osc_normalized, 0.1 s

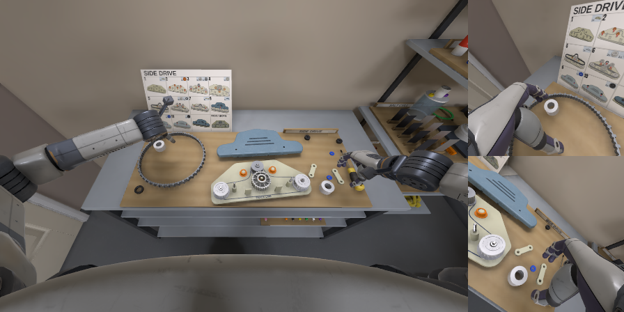R 421 -400 149, 0 0 -100, 100 10 0, 64, tips 15 7 124, 24 86 125, 6 86 125, -10 40 66, -22 39 59. L 599 294 150, 31 -15 -94, -46 -89 -1, 88, tips 15 5 124, 24 -98 126, 7 -98 125, -10 -40 66, -21 -39 59. Base. Head 0 54. Camera 122 0 676, 58 0 -81, 0 -100 0

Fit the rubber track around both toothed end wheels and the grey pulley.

[0.000, 0.000, 0.000, 0.000, 0.000, 0.000, -0.32, 0.000, 0.000, 0.000, 0.000, 0.000, 0.000, 0.000, 0.000, 0.000, 0.000, 0.000, 0.000, 0.000, 0.000, 0.000, 0.000, 0.000, 0.000, 0.000, 0.000, 0.000, -0.82, 0.000, 0.000, 0.000, 0.000, 0.000, 0.000, 0.000, 0.000, 0.000, 0.000, 0.000, 0.000, 0.000, 0.000, 0.000, -0.003, 0.168, -0.002, 0.000, 0.000]
